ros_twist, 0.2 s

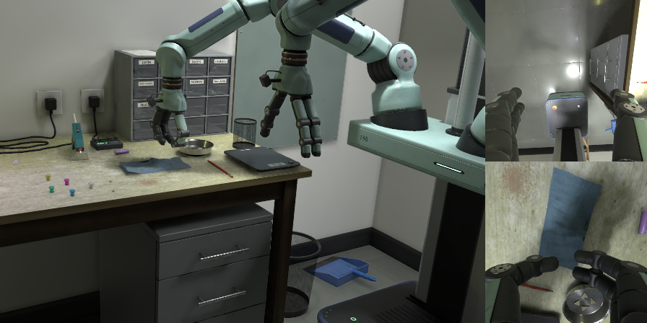R 679 -502 63, 0 0 -100, 13 -99 0, 22, tips 0 -23 159, 15 22 160, -15 22 160. L 605 -22 200, 0 0 -100, 0 -100 0, 152, tips 0 92 177, 15 -91 178, -15 -91 178. Camera 1405 999 532, -53 -80 -29, -84 54 6

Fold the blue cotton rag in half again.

right_twist: {linear: {x: -0.032, y: 0.013, z: -0.002}, angular: {x: 0.02, y: 0.01, z: -1.80}}
right_gripper: {position: 0.022}
right_thumb: {thumb_x: 0.000, thumb_y: 0.000, thumb_z: 0.000}
right_index: {index_x: 0.000, index_y: 0.000, index_z: 0.000}
right_middle: {middle_x: 0.000, middle_y: 0.000, middle_z: 0.000}
left_twist: {linear: {x: 0.000, y: 0.000, z: 0.000}, angular: {x: 0.00, y: 0.00, z: 0.00}}
left_gripper: {position: 0.152}
left_thumb: {thumb_x: 0.000, thumb_y: 0.000, thumb_z: 0.000}
left_index: {index_x: 0.000, index_y: 0.000, index_z: 0.000}
left_middle: {middle_x: 0.000, middle_y: 0.000, middle_z: 0.000}
